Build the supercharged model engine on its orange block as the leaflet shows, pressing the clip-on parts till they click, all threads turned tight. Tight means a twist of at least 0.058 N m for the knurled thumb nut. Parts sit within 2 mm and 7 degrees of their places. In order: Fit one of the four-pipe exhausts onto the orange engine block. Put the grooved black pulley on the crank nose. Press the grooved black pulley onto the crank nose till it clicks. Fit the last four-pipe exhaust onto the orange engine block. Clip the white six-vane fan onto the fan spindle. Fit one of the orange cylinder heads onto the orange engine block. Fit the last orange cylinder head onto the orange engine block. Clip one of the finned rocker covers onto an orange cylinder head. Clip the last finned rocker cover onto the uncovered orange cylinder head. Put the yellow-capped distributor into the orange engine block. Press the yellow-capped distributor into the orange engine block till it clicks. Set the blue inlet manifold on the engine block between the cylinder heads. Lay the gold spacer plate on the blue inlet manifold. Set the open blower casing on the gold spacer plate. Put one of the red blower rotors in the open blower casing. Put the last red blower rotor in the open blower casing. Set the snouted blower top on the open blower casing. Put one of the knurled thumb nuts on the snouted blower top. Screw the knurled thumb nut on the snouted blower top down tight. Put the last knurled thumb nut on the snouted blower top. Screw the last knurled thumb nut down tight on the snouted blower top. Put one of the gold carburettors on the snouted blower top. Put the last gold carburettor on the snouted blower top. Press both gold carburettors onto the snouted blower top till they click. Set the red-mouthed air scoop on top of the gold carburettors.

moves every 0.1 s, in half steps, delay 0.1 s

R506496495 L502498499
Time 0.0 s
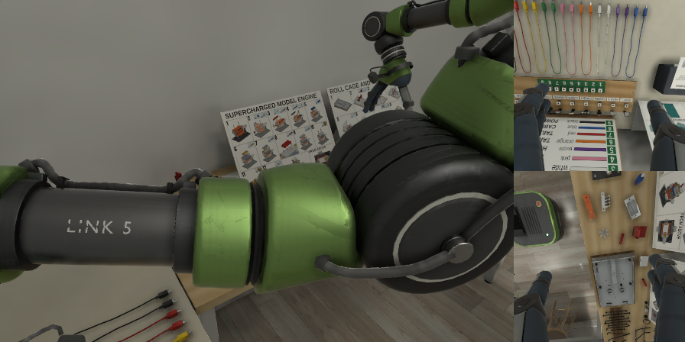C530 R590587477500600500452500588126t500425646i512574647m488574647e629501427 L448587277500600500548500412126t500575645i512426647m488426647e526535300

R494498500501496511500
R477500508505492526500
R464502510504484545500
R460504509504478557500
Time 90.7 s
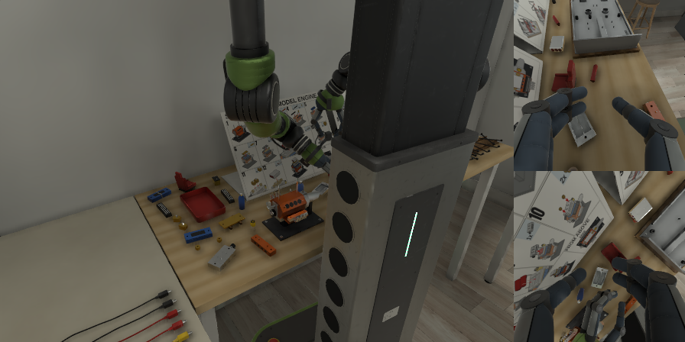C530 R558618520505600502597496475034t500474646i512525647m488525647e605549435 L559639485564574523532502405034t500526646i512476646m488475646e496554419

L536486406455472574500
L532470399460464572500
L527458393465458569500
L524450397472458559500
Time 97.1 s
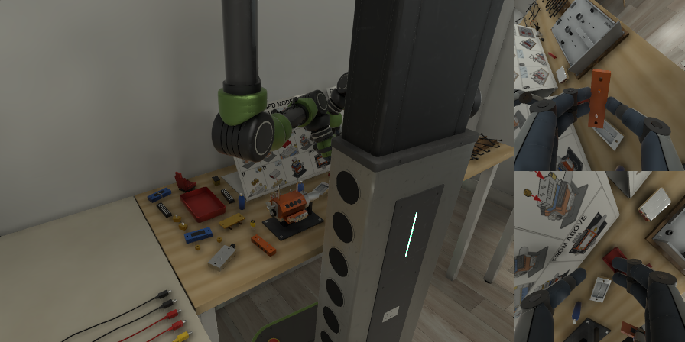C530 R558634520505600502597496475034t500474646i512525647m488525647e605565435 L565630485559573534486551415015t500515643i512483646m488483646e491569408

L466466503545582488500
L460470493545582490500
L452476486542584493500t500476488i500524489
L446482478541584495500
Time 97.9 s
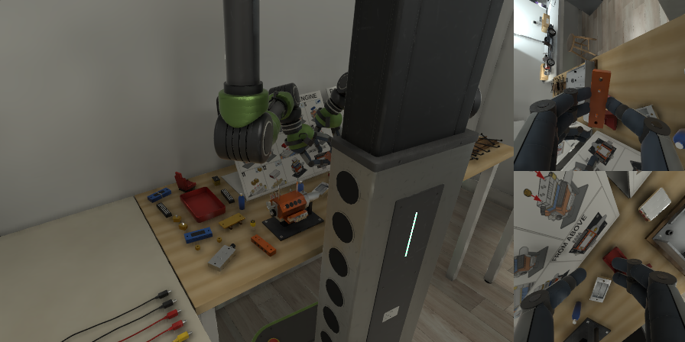C530 R558634520505600502597496475034t500474646i512525647m488525647e605565435 L551622481581559497442579481016t500515644i512483646m488483646e491569404

L404508451527590506500
L396512449523590507500
L388516448521592506500
L380520446517592507500
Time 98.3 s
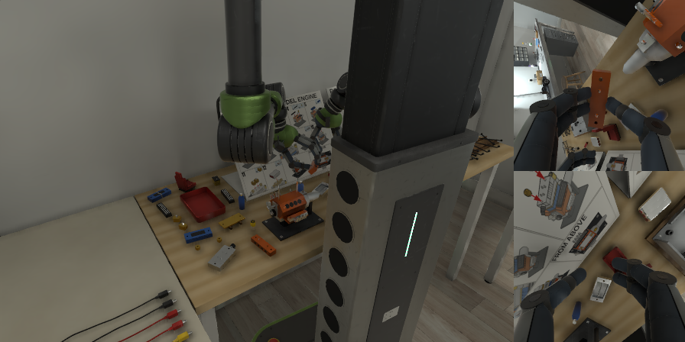C530 R558634520505600502597496475034t500474646i512525647m488525647e605565435 L536624474571563469440578521016t500515644i512483646m488483646e492569403

L378522448514590508500
L382526449512586510500
L406530452508570509500
L441536453505550506500
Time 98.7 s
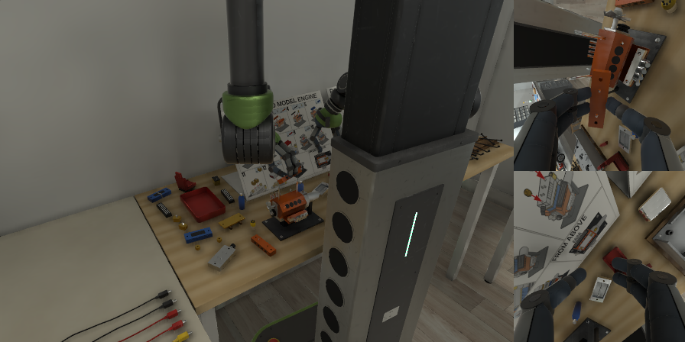C530 R558634520505600502597496475034t500474646i512525647m488525647e605565435 L517628465548569446455573552016t500515644i512483646m488483646e494569401

L473532463
L491522474501514502500
hold
hold
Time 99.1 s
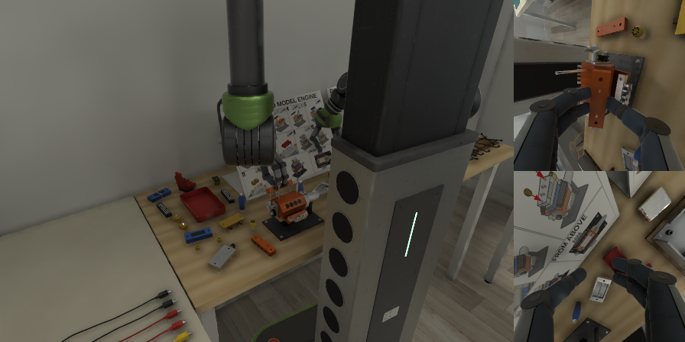C530 R558634520505600502597496475034t500474646i512525647m488525647e605565435 L511632460537570439463571560016t500515644i512483646m488483646e494568398

Lt500477489i500524488m500524489
hold
hold
L502502501494500500500
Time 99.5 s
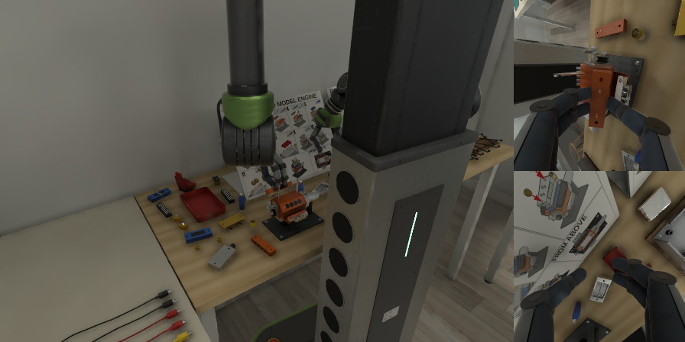C530 R558634520505600502597496475034t500474646i512525647m488525647e605565435 L511633460536571439463571560016t500516644i512483646m488483646e494568398

L502504501490500499500
L504506499
R500500500 L505506497
L506506495
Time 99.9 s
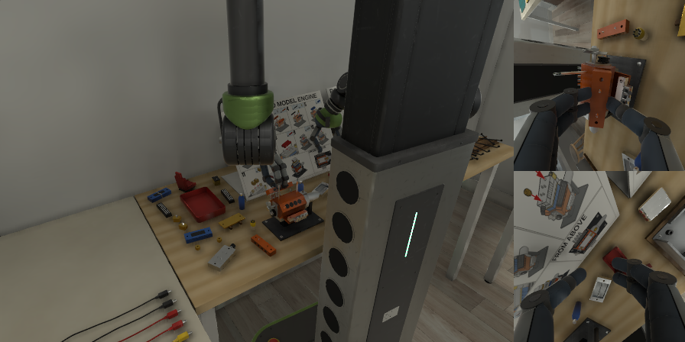C530 R558634520505600502597496475034t500474646i512525647m488525647e605565435 L511633460537568436463573557016t500516644i512483646m488483646e494568400

L506506495
hold
L501504496
hold
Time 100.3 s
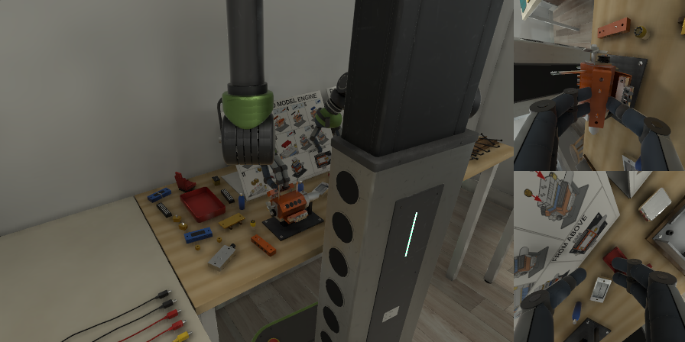C530 R558634520505600502597496475034t500474646i512525647m488525647e605565435 L512634459537568436463574557016t500516644i512483646m488483646e494568400

L497502495
hold
L499500496
L501500496
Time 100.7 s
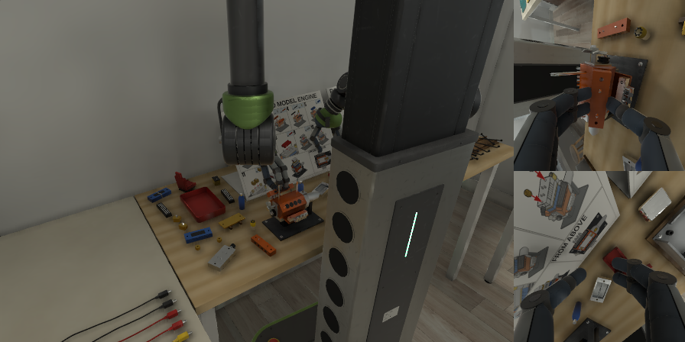C530 R558634520505600502597496475034t500474646i512525647m488525647e605565435 L512634459537568436464574557016t500516644i512483646m488483646e494568399

L503500497
L504504495
L504506495
L504506495
hold
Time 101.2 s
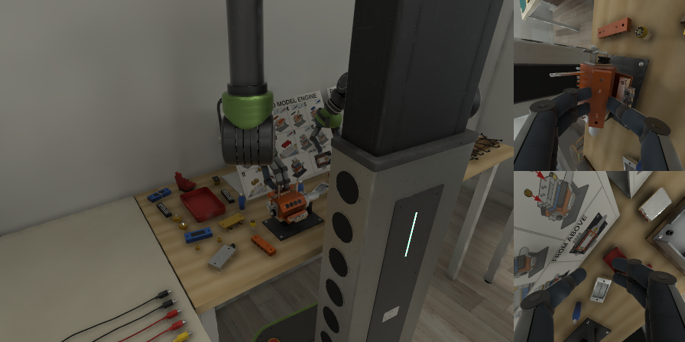C530 R558634520505600502597496475034t500474646i512525647m488525647e605565435 L512635458537568436464574557016t500516644i512483646m488483646e494568399

hold
hold
L501502496
L502504494
hold
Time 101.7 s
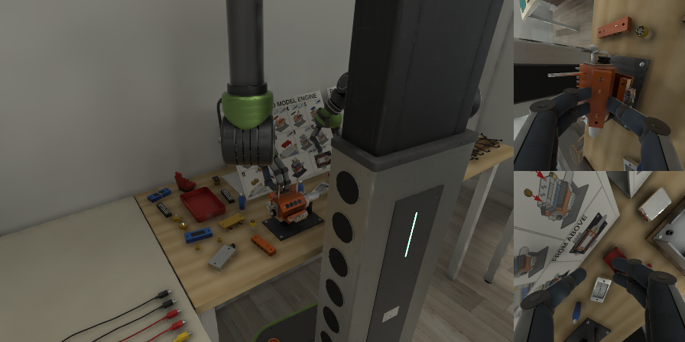C530 R558634520505600502597496475034t500474646i512525647m488525647e605565435 L513635458537568436464574557016t500516644i512483646m488483646e493568399

L501504496
hold
hold
hold
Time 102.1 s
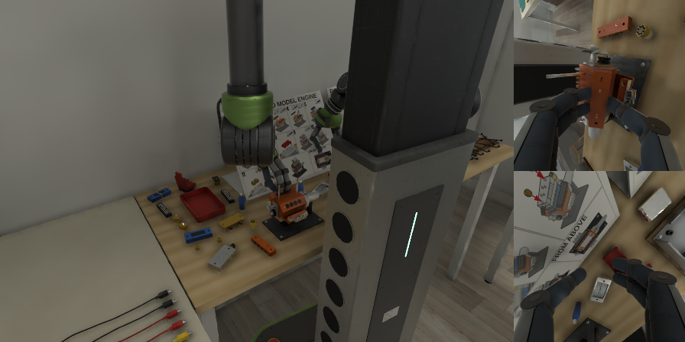C530 R558634520505600502597496475034t500474646i512525647m488525647e605565435 L513636457537568436464574557016t500516644i512483646m488483646e493568399

Lt500488495i500513495m500512495
Lt500501500i500501500m500501500
Lt500501500i500499500m500499500
Lt500502500i500498500m500498500
Lt500503500i500497500m500497500
hold
Li500498500m500498500
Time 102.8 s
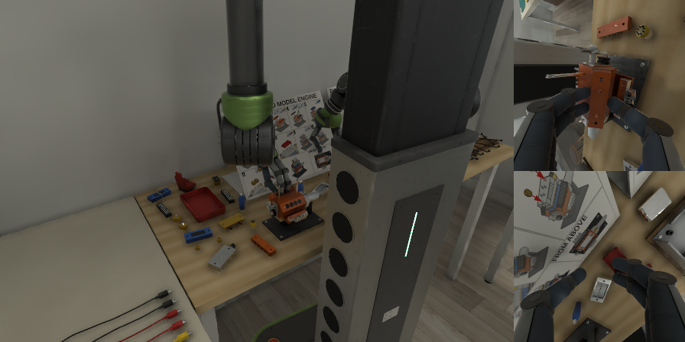C530 R558634520505600502597496475034t500474646i512525647m488525647e605565435 L513636457537568436463574557023t500520644i512480646m488479646e493568399

Lt500502500i500498500
Lt500503501m500499500
Lt500502501
L496492505m500499500
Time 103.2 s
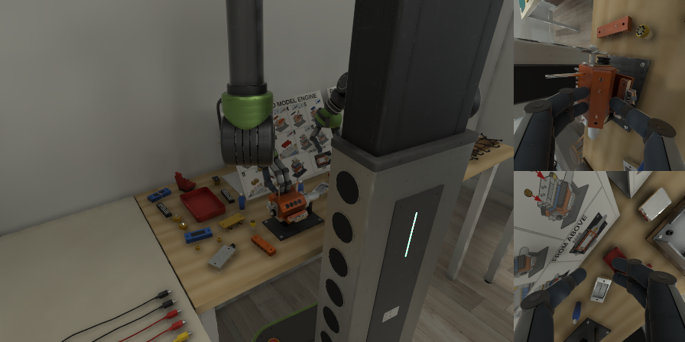C530 R558634520505600502597496475034t500474646i512525647m488525647e605565435 L513636457537568436463574557028t500523645i512478646m488478646e493568399

L491480516
L480458534502500501500
L466432551505496504500t500501500i500499500
L448408564512486510500
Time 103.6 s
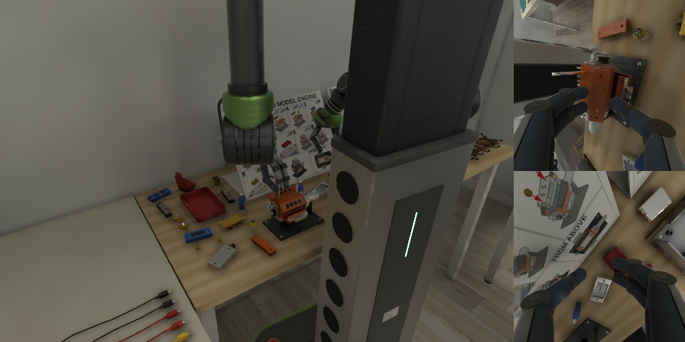C530 R558634520505600502597496475034t500474646i512525647m488525647e605565435 L511633460537568437463573557029t500523645i512478646m488477646e494568400

L429390571518474518500
R486494490500496500500 L412384574524460524500t500501500
R462486474498486499500 L396386572526446531500
R436470448496476499500 L380400567525432535500
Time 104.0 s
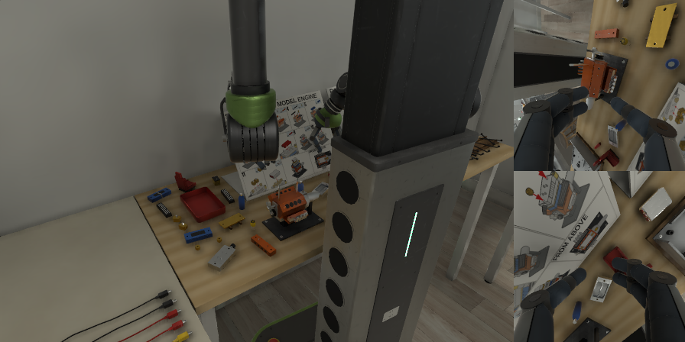C530 R558634519505600502597496475034t500474646i512525647m488525647e605565435 L500617472539577449449564558030t500524645i512477646m488477646e495569404

R417450419492464498500 L369420562523422536500
R413434393488456497500 L358446556518416537500
R414426375487450494500 L349474552515414536500
R420426360487446494500 L342502548510416536500
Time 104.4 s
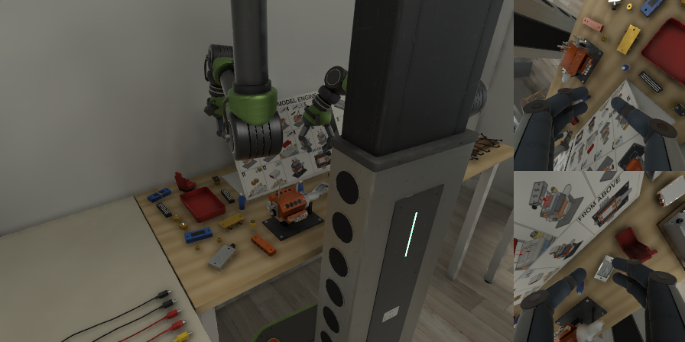C530 R544625505507600499600493497034t500474646i512525647m488525647e613565439 L478605483538590478416544533030t500525645i512477646m488477646e496569410

R427432351488442492500 L340528543506418535500
R435442345490442491500 L340550534505424533500
R442452343492442491500 L342568527503430532500
R446464342494444492500 L347586516500436529500
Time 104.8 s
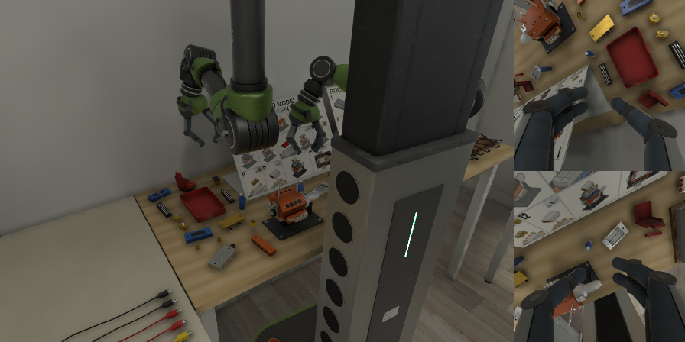C530 R534616485512599497596489524034t500474646i512525647m488525647e618565446 L456609490530595494405530500031t500525645i512477646m488477646e493569416

R451476340496446493500 L353598505498442529500
R450488337497450495500 L360608494497448526500
R449502333499454498500 L367616486495454526500
R443518333499460502500 L376620474495460524500
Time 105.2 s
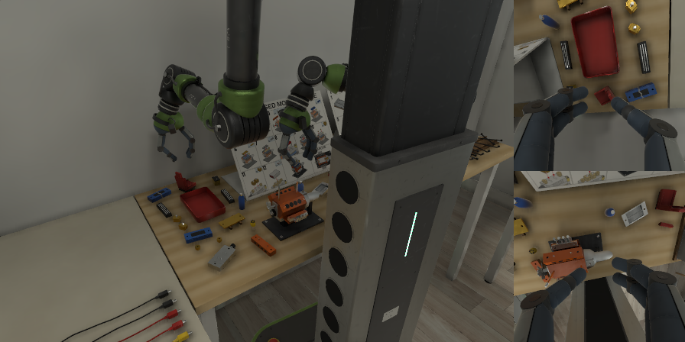C530 R526613462517599500585486550034t500474646i512525647m488525647e617566458 L433624491517598500406517470031t500525645i512477646m488477646e488569424

R438536334498466508500 L383620466496464522500
R431556344496476513500 L393604458496468522500
R423574359495486517500 L404580459498470520500
R419596385494496521500 L425552465499478516500
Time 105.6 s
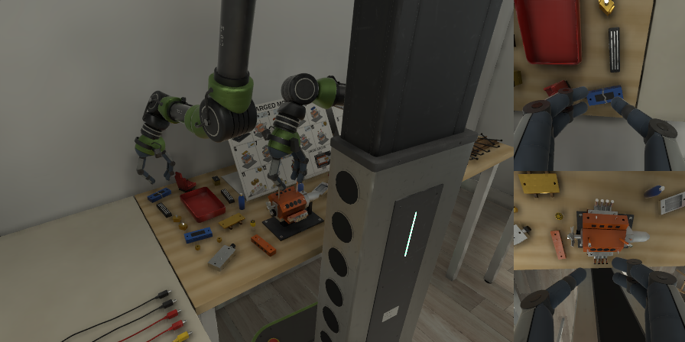C530 R516618437513599503576488564034t500474646i512525647m488525647e608568465 L414641487507600500413506452031t500525645i512477646m488477646e482567430

R419616414494502521500 L455530476500486513500
R433626445494506519500
R453624469495506515500 L495504494
R472600488497506512500
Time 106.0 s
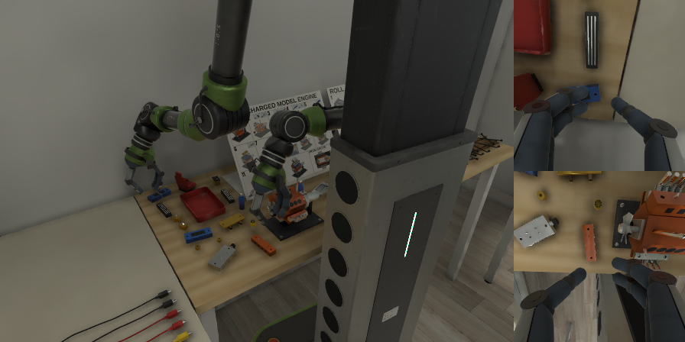C530 R503638424503600501577497564034t500474646i512525647m488525647e595569463 L406646483500600500416500445031t500525645i512477646m488477646e478566432

R488564497
hold
hold
hold
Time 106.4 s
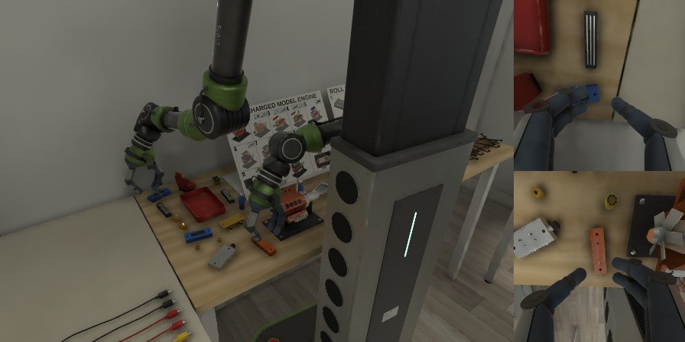C530 R501646423500600500578500563034t500474646i512525647m488525647e594569462 L406646483500600500416500445031t500525645i512477646m488477646e478566432

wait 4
R502500499 L504498499
hold
hold
hold
R504520499500498500500
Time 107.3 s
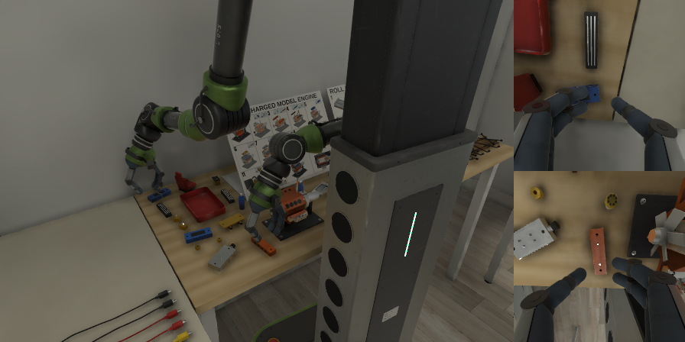C530 R501646423500600500578500563034t500474646i512525647m488525647e594569462 L406646483500600500416500445031t500525645i512477646m488477646e478566432

R506540500
R506552500
R504552499
R502542499
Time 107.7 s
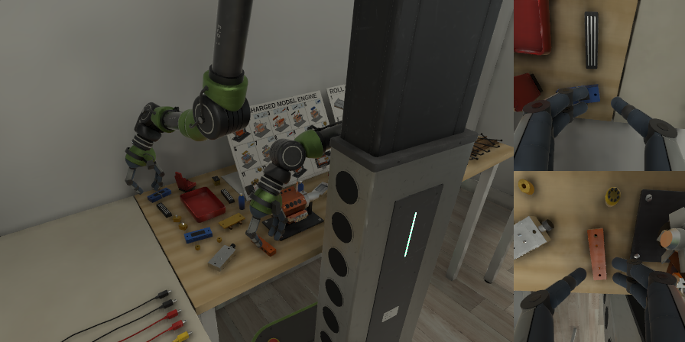C530 R501652423500600500577500563034t500474646i512525647m488525647e593569462 L406646483500600500416500445031t500525645i512477646m488477646e478566432

R502532499
R502520499
hold
hold
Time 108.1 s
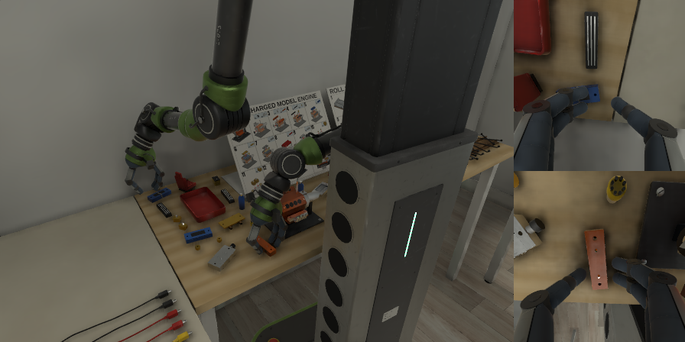C530 R502657423500600500577500563034t500474646i512525647m488525647e591569461 L406646483500600500416500445031t500525645i512477646m488477646e478566432

hold
hold
Rt500504500i500496500m500495500
Rt500512500i500488500m500487500
Rt500512500i500488500
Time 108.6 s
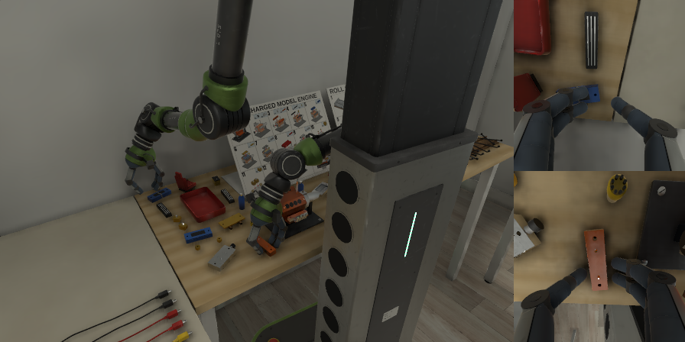C530 R502657423500600500577500563025t500478646i512521647m488520647e591569461 L406646483500600500416500445031t500525645i512477646m488477646e478566432

Rt500508497i500493498m500493498
Rt500517492i500487494m500486494
Rt500525486i500481491m500480490
R501496498t500526486i500479491m500479490 L499498498501502498500
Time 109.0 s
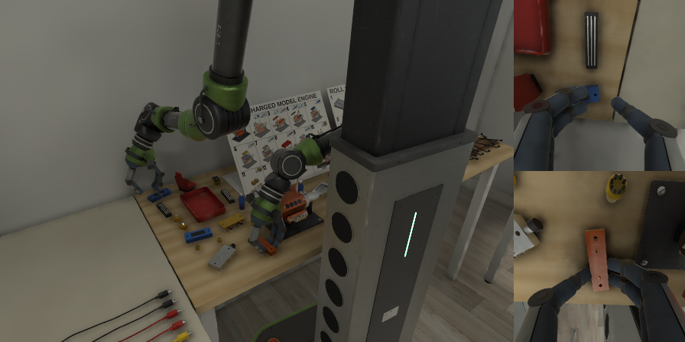C530 R502657423500600500577500563017t500483645i512517646m488516647e591569461 L406646483500600500416500445031t500525645i512477646m488477646e478566432

R502482499t500527486i500478490m500477489 L479502486502516492500
R502464499i500477489m500476489 L455506470504532487500
R504436499 L423508448505548483500
R504408499500498500500 L401506431506558485500
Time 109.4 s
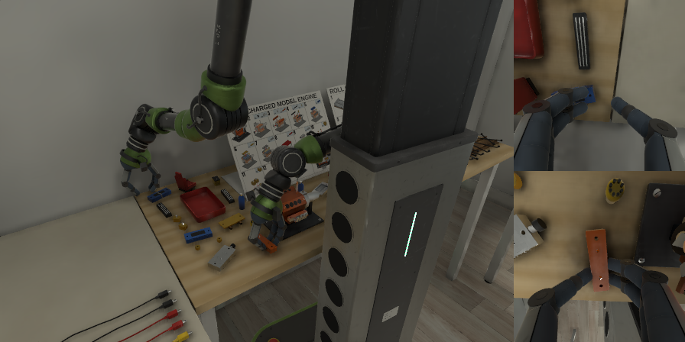C530 R502654423500600500577500563015t500484644i512517646m488517646e592569461 L403647481505600501412505453031t500525645i512477646m488477646e477566432

R513380500501496498500 L388500419506560493500
R525362499501494496500 L382496411506558502500
R542354498504488495500 L387492409503552511500
R561356499504480493500 L395490411502544515500
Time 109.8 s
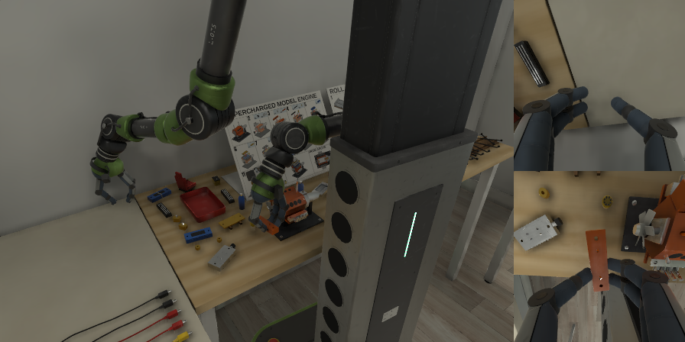C530 R503636423501600500576500565015t500484644i512517646m488517646e597569463 L386648469510599501402511482031t500525645i512477646m488477646e470565430

R573374499509462492500 L411490420499534518500
R577402500512444493500 L426488432499526516500
R554448509520432502500 L451490454499516512500
R522486523529428508500
